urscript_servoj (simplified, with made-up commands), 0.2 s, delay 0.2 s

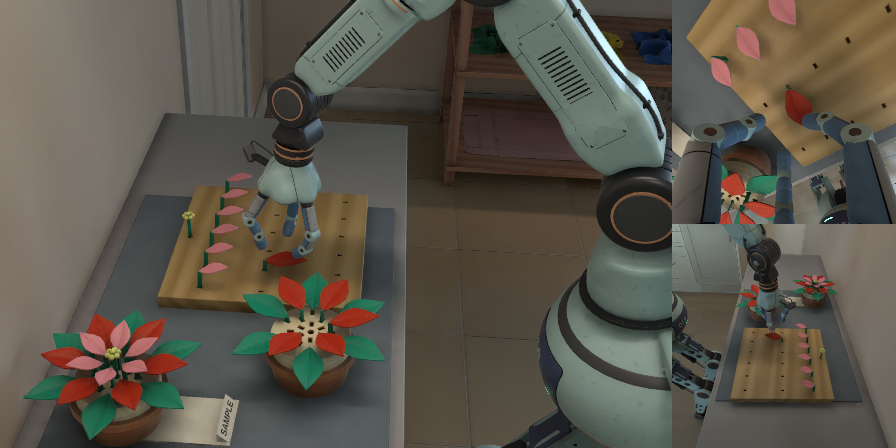R joints 15 25 107 12 35 134, 467 -115 116, 11 5 -99, -92 -36 -12, 49, tips 0 -32 147, 28 16 146, -28 16 146. Torso joints 254. Base. Camera 318 1021 976, 5 -81 -59, -100 -7 2
servoj([0.2704, 0.4352, 1.8683, 0.2040, 0.6060, 2.3383])
rq_move(167)
set_thumb([0.000, -0.032, 0.147])
set_index([0.028, 0.016, 0.146])
set_middle([-0.028, 0.016, 0.146])
set_torso([0.254])
set_base([0.000, 0.000, 0.0000])

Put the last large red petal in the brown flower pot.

servoj([0.2939, 0.4725, 1.8789, 0.1770, 0.5087, 2.6794])
rq_move(168)
set_index([0.028, 0.016, 0.147])
